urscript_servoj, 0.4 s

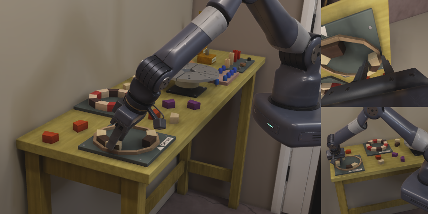R joints -24 60 63 -32 48 79, 658 176 37, 36 -27 -89, 58 81 -1, 40. Torso joints 541. Base. Camera 807 1270 552, -22 -91 -35, -98 22 5
servoj([-0.4264, 1.0483, 1.0915, -0.5537, 0.8412, 1.3869])
rq_move(163)
set_torso([0.541])
set_base([0.000, 0.000, 0.0000])

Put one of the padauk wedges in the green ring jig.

servoj([-0.4256, 1.0292, 1.0872, -0.5441, 0.8606, 1.3707])
